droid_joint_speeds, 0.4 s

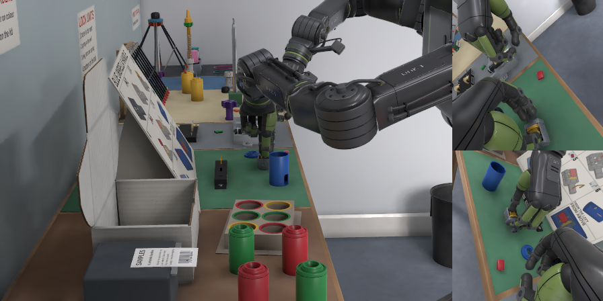R joints 103 67 -112 130 -107 44 -156, 397 -173 68, 1 1 -100, 70 71 1, 0, tips 18 37 107, 18 58 108, 7 43 74, -10 40 66, -21 39 59. L joints 71 21 -75 91 89 -65 -29, 443 -47 37, 1 0 -100, 5 100 0, 22, tips 14 -28 125, 24 -65 126, 6 -66 125, -10 -40 66, -21 -39 59. Torso joints 275. Base. Camera 504 1505 486, 2 -96 -28, -100 -1 -2

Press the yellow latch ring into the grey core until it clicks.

[0.00, 0.00, 0.00, 0.01, -0.01, 0.00, 0.00, 1.00, 0.000, 0.000, 0.000, 0.000, 0.000, 0.000, 0.000, 0.000, 0.000, 0.000, 0.000, 0.000, 0.000, 0.000, 0.000, 0.09, 0.00, 0.06, 0.04, 0.05, -0.09, 0.07, 0.75, 0.001, -0.008, -0.002, 0.000, 0.000, 0.000, 0.000, 0.000, 0.000, 0.000, 0.000, 0.000, 0.000, 0.000, 0.000, 0.000, 0.000, 0.000, 0.000]
